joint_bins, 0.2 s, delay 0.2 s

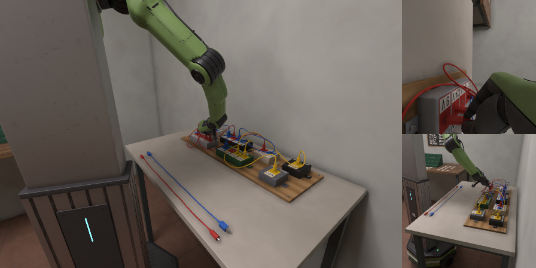R joints -33 42 69 26 -23, 290 -494 888, 58 -50 -64, 66 75 1, 0, tips 14 41 123, 17 58 126, 7 45 63, -10 43 56. Torso joints 926. Base. Camera -649 -233 1258, 91 -20 -36, -23 -97 -2

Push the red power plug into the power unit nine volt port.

129 128 126 129 128 1 128 128 128 128 128 128 128 128 128 128 128 128 128 128 128 128
